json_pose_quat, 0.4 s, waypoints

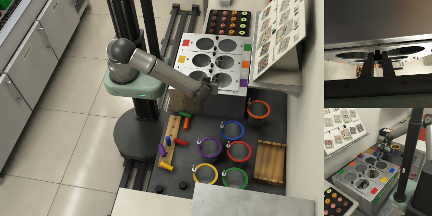R 125 458 214, -78 2 -62, -3 -100 1, 15. Base. Camera 1207 606 1501, -56 -21 -80, -21 97 -11
{"arm": {"position": [0.125, 0.458, 0.214], "rotation": [0.004, -0.900, 0.017, 0.435], "gripper": 0.015}, "base": [0.000, 0.000, 0.000]}

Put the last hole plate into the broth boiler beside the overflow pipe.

{"arm": {"position": [0.126, 0.458, 0.210], "rotation": [0.004, -0.900, 0.017, 0.436], "gripper": 0.000}}
